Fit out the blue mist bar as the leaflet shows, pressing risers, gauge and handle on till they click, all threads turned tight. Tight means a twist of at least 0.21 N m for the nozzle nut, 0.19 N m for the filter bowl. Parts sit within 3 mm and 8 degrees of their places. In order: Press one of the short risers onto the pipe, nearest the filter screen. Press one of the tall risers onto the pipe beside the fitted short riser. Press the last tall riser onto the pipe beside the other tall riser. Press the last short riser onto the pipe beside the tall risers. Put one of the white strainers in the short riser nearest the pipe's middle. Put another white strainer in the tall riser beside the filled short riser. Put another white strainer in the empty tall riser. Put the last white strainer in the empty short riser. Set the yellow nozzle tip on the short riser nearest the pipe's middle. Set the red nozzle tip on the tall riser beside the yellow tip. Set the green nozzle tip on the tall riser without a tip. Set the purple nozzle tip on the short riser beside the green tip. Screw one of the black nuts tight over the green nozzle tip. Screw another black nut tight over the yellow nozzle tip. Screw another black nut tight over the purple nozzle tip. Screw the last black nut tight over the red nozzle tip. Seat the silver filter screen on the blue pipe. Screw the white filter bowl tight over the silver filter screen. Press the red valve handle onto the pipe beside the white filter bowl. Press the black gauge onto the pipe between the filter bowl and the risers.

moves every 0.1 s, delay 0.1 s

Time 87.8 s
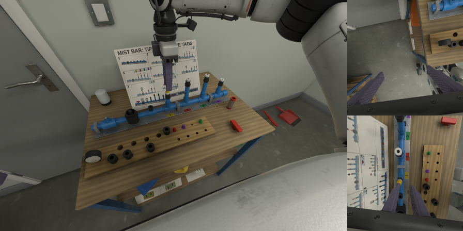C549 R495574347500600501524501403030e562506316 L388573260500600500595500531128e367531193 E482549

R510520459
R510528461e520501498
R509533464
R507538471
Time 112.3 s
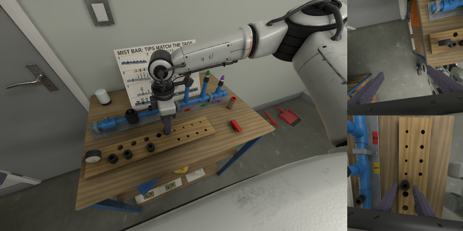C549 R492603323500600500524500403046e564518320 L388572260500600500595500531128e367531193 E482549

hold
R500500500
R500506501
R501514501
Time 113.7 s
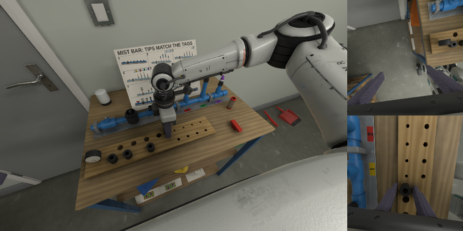C549 R492611323500600500524500403031e564522321 L388572260500600500595500531128e367531193 E482549

R500500500500500500490
R500499500500500500490
R500490500500500500490
R501477501e504486497
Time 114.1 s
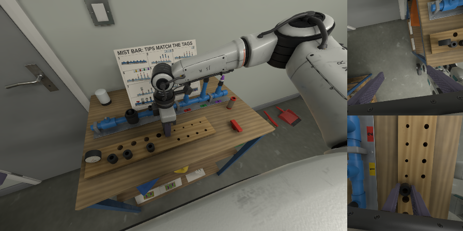C549 R492608323500600500524500403031e564521321 L388572260500600500595500531128e367531193 E482549

R507463504e510479494
R514454508
R521454512
R526457517
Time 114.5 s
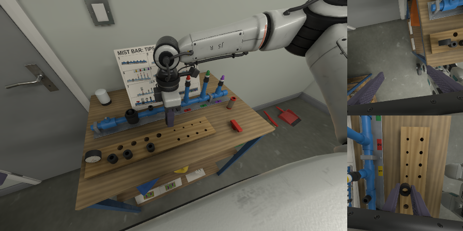C549 R499589327499600500524500403031e572512317 L388572260500600500595500531128e367531193 E482549

R530462522
R534467526
R535471529
R535475532e518496492
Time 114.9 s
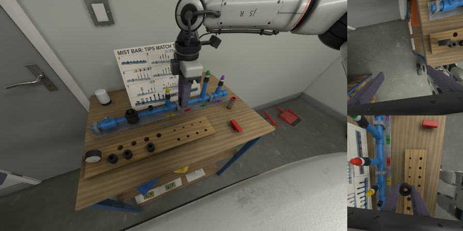C549 R512576337499600500524500403031e584510313 L388572260500600500595500531128e367531193 E482549

R534478536e513495493
R533479538
R531481540
R529482542
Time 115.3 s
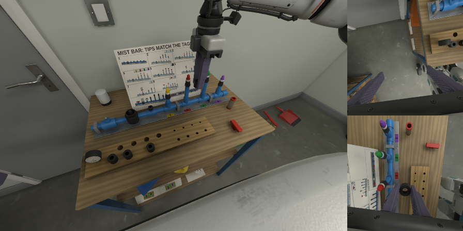C549 R529565357499600499524499403031e588509311 L388573260500600500595500531128e367531193 E482549

R527486544
R525489546
R519498538
R511508525
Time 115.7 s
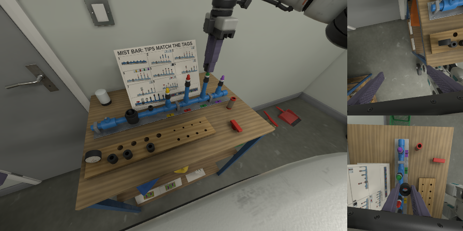C549 R539562374499600499523499403031e582510314 L388573260500600500595500531128e368531193 E482549

R505509514
R501505505
R500501501
hold
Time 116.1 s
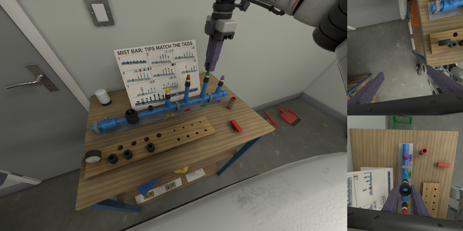C549 R539564376500600500524500403031e580511315 L388573260500600500595500531128e367531193 E482549

hold
R500501500
R500502500
R500504500
R500506500
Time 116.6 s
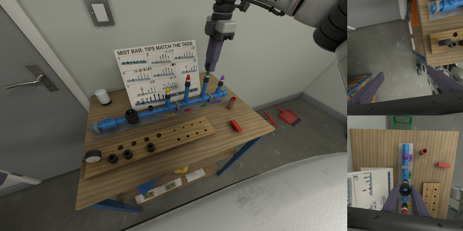C549 R540565376500600500524500403031e581511315 L388573260500600500595500531128e367531193 E482549

R500506500
R499505500
R499505500
R500506500
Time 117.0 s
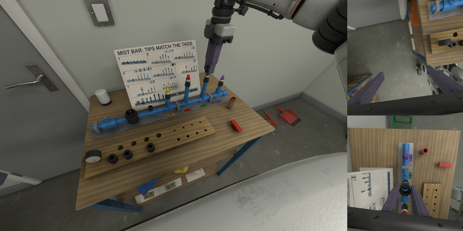C549 R539568376500600500524500403031e581512315 L388573260500600500595500531128e367531193 E482549

R501506500
R500505500
R500505500
R500506500
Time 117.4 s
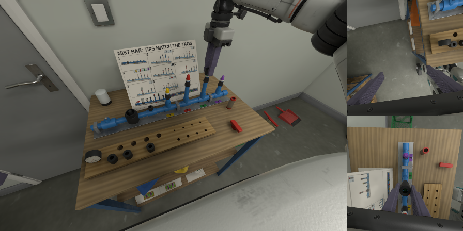C549 R539570376500600500524500403031e582513315 L388573260500600500595500531128e367531193 E482549

R500506500
R500505500
R500505500
R500506500
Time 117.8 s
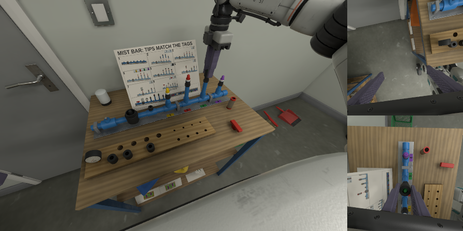C549 R539573376500600500524500403031e582514315 L388573260500600500595500531128e367531193 E482549

R500506500
R500505500
R500506500
R500500500
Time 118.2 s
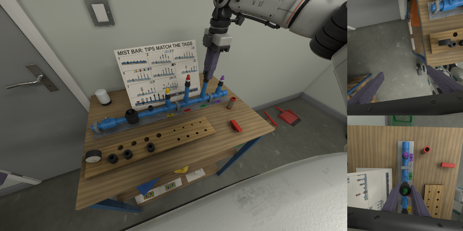C549 R539574376500600500523500403031e583515316 L388573260500600500595500531128e368531193 E482549

hold
hold
hold
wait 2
R500500500500510500500
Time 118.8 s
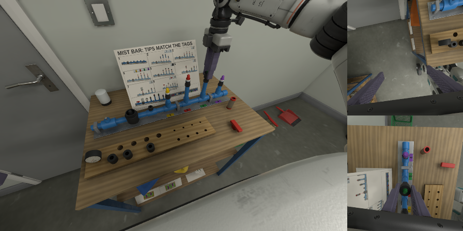C549 R539574376500600500524500403031e583515315 L388573260500600500595500531128e367531193 E482549

R500500500500523500500
R500500501500535500500
R500500501500545500500
R500500500500549500500
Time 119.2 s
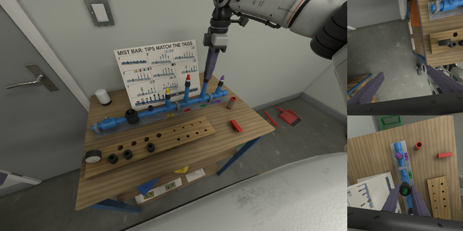C549 R539574376500600500473500404031e583515315 L388573260500600500595500531128e367531193 E482549

R500501501500549500500
R500500501500549500500e499495499
R500500501500550500500
R500500501500550500500
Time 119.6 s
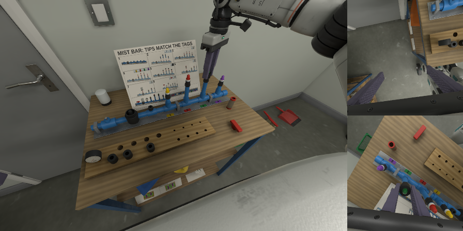C549 R539574376500600500419500441031e583513315 L388573260500600500595500531128e367531193 E482549

R500500501500550500500
R500500501500549500500
R501500501500549500500
R501500501500550500500e499494498
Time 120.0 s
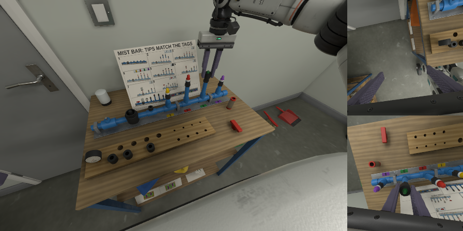C549 R539574376500600500403500523031e583512315 L388573260500600500595500531128e368531193 E482549

R501500501500550500500
R501500501500550500500
R501500501500550500500
R501500501500549500500
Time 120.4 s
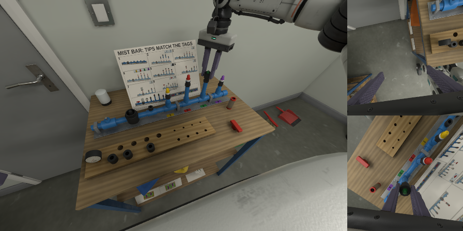C549 R539574376500600500446500584031e582510314 L388573260500600500595500531128e368531193 E482549

R501500501500549500500
R501500501500550500500e497493498
R501500501500550500500
R501500500500550500500
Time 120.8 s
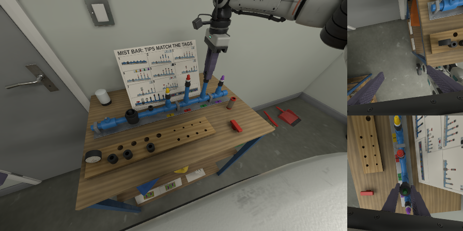C549 R539574376500600500510500600031e581508313 L388573260500600500595500531128e368531193 E482549

R501500500500546500510
R501500500500528500500
R501500500500510500500
hold
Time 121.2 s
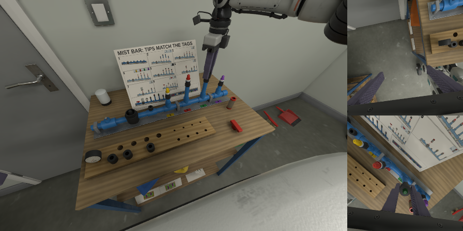C549 R539574376500600500560500580031e581507313 L388573260500600500595500531128e368531193 E482549

hold
hold
R499500500500497500500
R500500500500488500500
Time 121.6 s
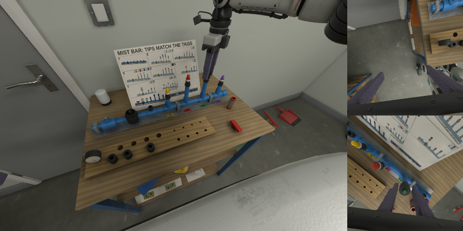C549 R539574376500600500560500580041e581507313 L388573260500600500595500531128e367531193 E482549

R500500500500478500500
R500501500500465500500
R500501500500453500500
R500500500500449500500
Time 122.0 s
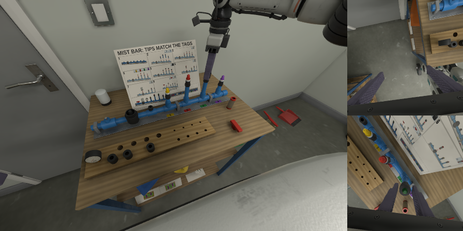C549 R539574376500600500521500598041e581509314 L388573260500600500595500531128e367531193 E482549

R500500500500449500500
R500500500500449500500e500501501
R500500500500449500500
R500499500500449500500
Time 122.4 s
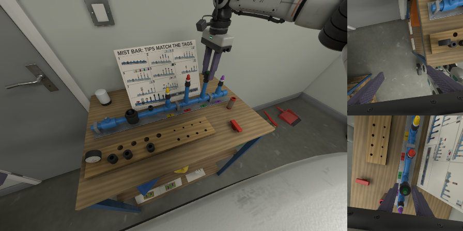C549 R539574376500600500445500583041e582510314 L388573260500600500595500531128e367531193 E482549

R500500500500449500500
R500500500500448500500
R500501500500448500500
R500500500500449500500
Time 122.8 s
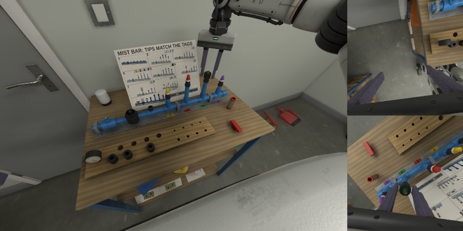C549 R539574376500600500400500509041e582513315 L388573260500600500595500531128e367531193 E482549

R500500500500449500500
R500500500500449500500e500501500
R500500500500449500500
R500499500500449501500
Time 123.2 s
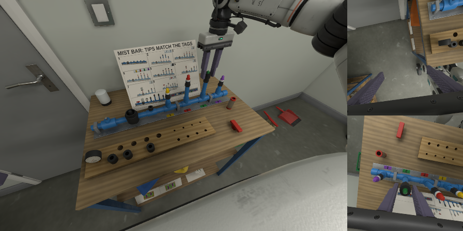C549 R539574376500600500424500435041e582513315 L388573260500600500595500531128e367531193 E482549

R500500500500449501500
R500501500500449500500
R500501500500448500500
R500500500500448500500e500500500
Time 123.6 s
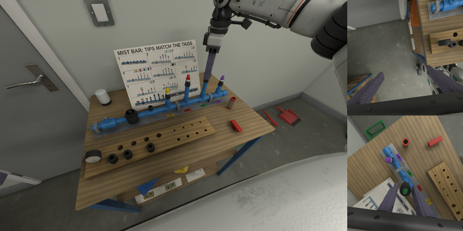C549 R539574376500600500493500400041e583516315 L388573260500600500595500531128e368531193 E482549

R500499500500449500500
R500499500500449500500
R500500500500449500500
R500501500500449500500
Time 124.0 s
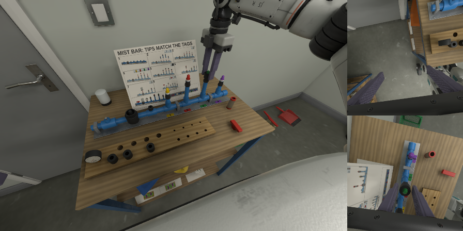C549 R539574376500600500566500425041e583516316 L388573260500600500595500531128e367531193 E482549

R500501500500449500500
R500500500500449500500
R500500500500448500500e499499500
R500500500500448500500
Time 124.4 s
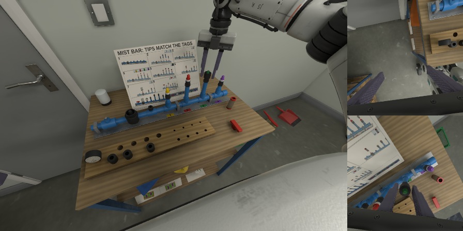C549 R539574376500600500600500495041e583517316 L388573260500600500595500531128e367531193 E482549

R500499500500453500500
R500500500500471500500
hold
hold
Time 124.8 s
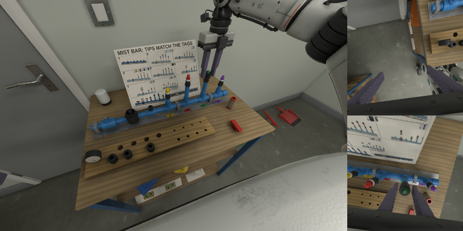C549 R539574376500600499592501540041e583518316 L388572260500600500595500531128e367531193 E482549

R500500500500500500460
hold
hold
hold
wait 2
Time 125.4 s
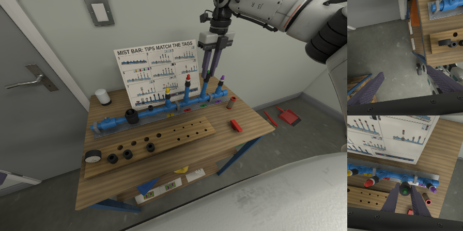C549 R539574376500600499592501540031e583518316 L388572260500600500595500531128e368531193 E482549

hold
hold
R500500500500511499500
R500500500500524499500
R501500500500537500500
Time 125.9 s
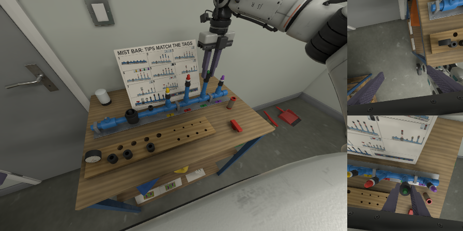C549 R539574376500600499597500523031e583518316 L388572260500600500595500531128e368531193 E482549

R501500500500546500500
R501500501500550499500
R500500501500551499500e499494498
R501500500500552500500
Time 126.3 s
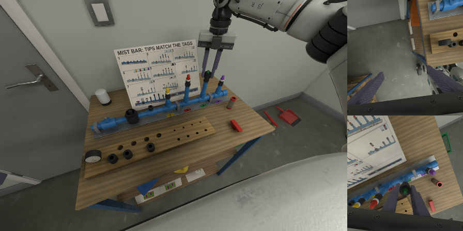C549 R539574376500600500587500450031e583517316 L388573260500600500595500531128e368531193 E482549

R501500500500552500500
R501500500500551499500
R500500500500551499500
R501500500500551500500
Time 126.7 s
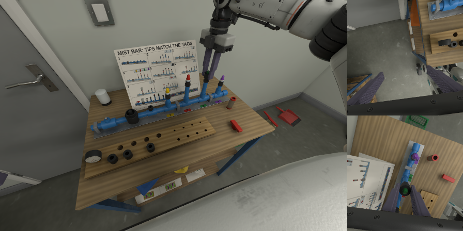C549 R539574376500600500525500403031e583516315 L388573260500600500595500531128e368531193 E482549

R501500500500551500500
R501500500500552500500e498494500
R500500500500552500500
R500500500500551500500
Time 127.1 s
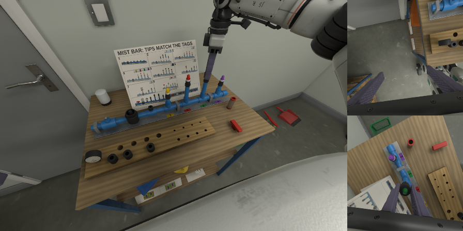C549 R539574376500600501448500414031e583514315 L388573260500600500595500531128e368531193 E482549

R500500500499551500500
R501500500499551500500
R501500500500551500500
R501500500500552500500
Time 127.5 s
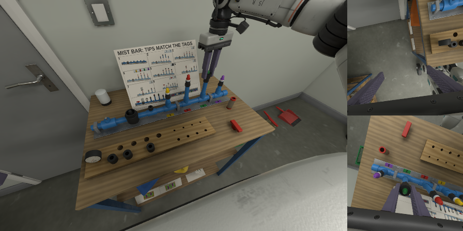C549 R539574376500600500406500466031e583513315 L388573260500600500595500531128e368531193 E482549

R500500500500552500500e497493499
R500500501500551500500
R500500501500551500500
R501500500500552500500
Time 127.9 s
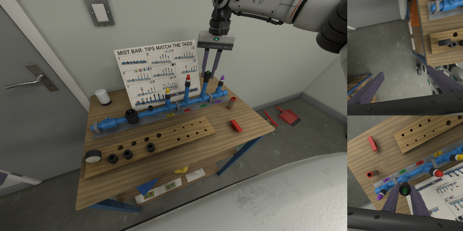C549 R539574376500600500410500544031e582511314 L388573260500600500595500531128e368531193 E482549

R501500500500552500500
R500500500500551500500
R500500501500551500500
R500500501500551500500e498493497
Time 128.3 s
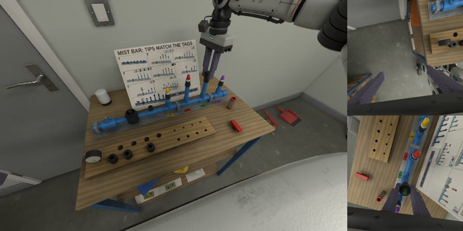C549 R539574376500600499478501598031e581510314 L388573260500600500595500531128e367531193 E482549

R501500500501551500500
R501500500501551500500
R501500501500548500510
R500500501500530500500
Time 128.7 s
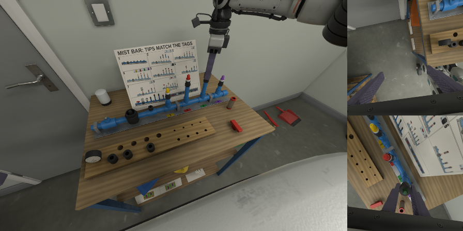C549 R539574376500600500545500589031e580507313 L388573260500600500595500531128e368531193 E482549

hold
hold
R500500500500498500500
R500500499500489500500
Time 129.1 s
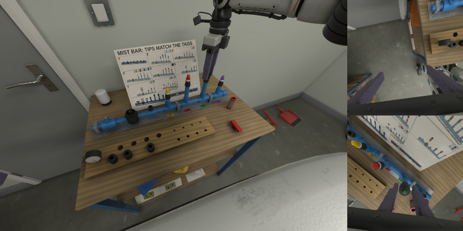C549 R539574376500600500559500581041e580507313 L388573260500600500595500531128e367531193 E482549

R500500500500477500500
R500501500500464500500
R500501500500454500500
R500500500500449500500
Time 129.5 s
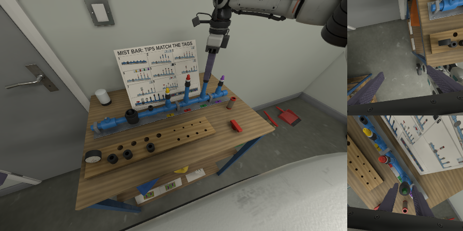C549 R539575376500600500511500599041e581509314 L388573260500600500595500531128e367531193 E482549

R500500500500449500500
R500500500501449500500
R500500500501448500500e502501500
R500500500500449500500
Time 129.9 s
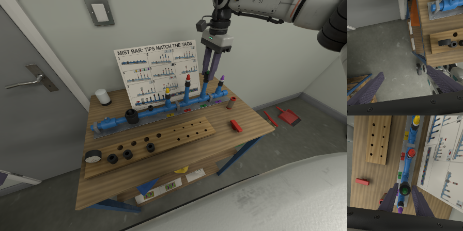C549 R539575376500600500444500583041e582511314 L388573260500600500595500531128e367531193 E482549

R500500500500449500500
R500500500500449500500
R500500500500449500500
R500500500500449500500
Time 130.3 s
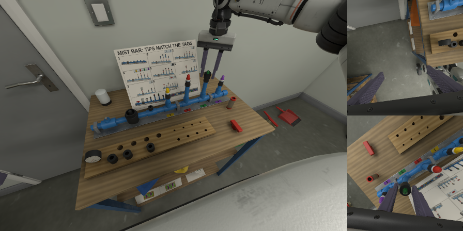C549 R539574376500600500400500509041e582513315 L388573260500600500595500531128e367531193 E482549

R500500500500449500500
R500500500500448500500e500500500
R500500500500448500500
R500499500500449500500
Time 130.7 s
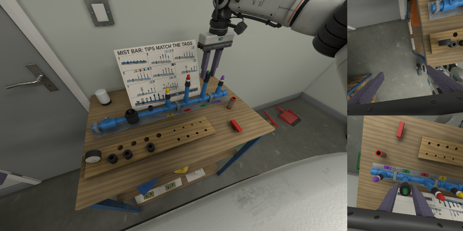C549 R539574376500600500424500435041e583513315 L388572260500600500595500531128e367531193 E482549

R500500500500449500500
R500500501500449500500
R500501500500449500500
R500500500500449500500
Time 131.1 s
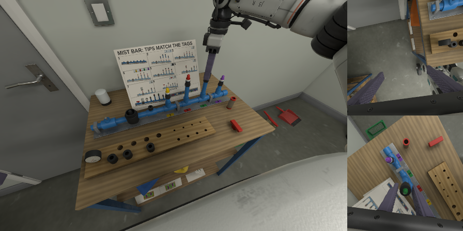C549 R539574376500600500493500400041e583515315 L388572260500600500595500531128e367531193 E482549

R500500500500449500500
R500500500500449500500e499499501
R500500500500448500500
R499500500500448500500
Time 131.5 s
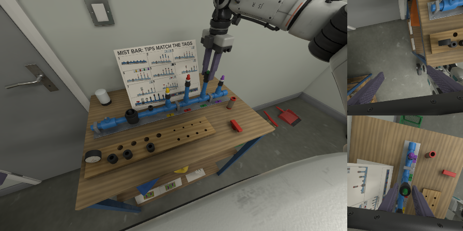C549 R539574376500600500558500419041e583516315 L388573260500600500595500531128e367531193 E482549

R500501499500449500500
R500500500500449500500
R500499500500449499500
R500500500500449499500
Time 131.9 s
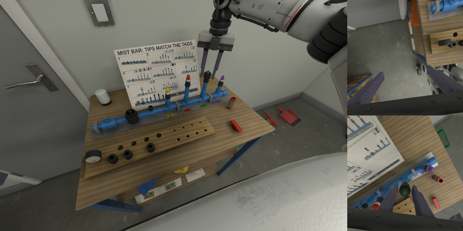C549 R539574376499600500599501485041e583518316 L388573260500600500595500531128e367531193 E482549

R500500500500452500500
R500500500500471500500
R501500500500490500500
R500500500
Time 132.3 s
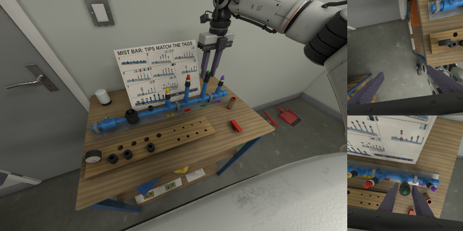C549 R539575376500600500592500540041e583519316 L388573260500600500595500531128e367531193 E482549

R500500500500501500460
hold
R500500500500500500500
hold
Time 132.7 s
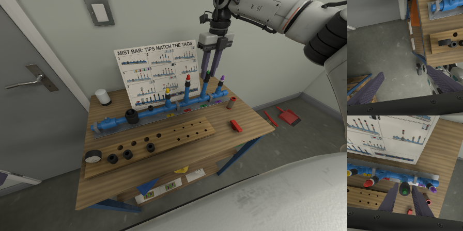C549 R539575376500600500592500540031e583519316 L388573260500600500595500531128e367531193 E482549

hold
hold
R500500500500511500500e500496499
R500500500500524500500
R500500500500537500500
